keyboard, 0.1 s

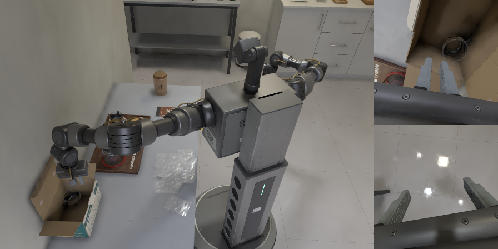R 523 1172 1680, 1 89 45, 97 -12 22, 96. L -438 1017 760, -2 99 14, -99 0 -15, 15. Base. Camera 1175, 1 67 74, 100 -1 0

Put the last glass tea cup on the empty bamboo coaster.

L> a5 f16 w3
